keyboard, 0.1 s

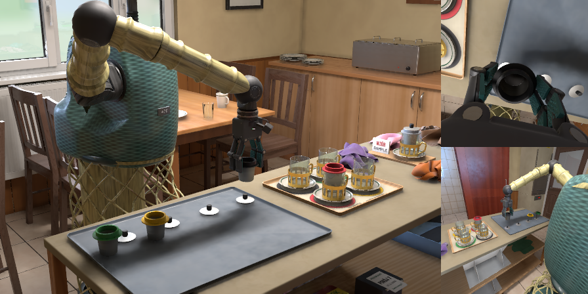R 77 525 1577, -1 100 0, -78 -1 -63, 72. Base. Camera 669, 0 29 96, 100 1 0

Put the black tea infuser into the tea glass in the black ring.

> d22 r5 w19 x4
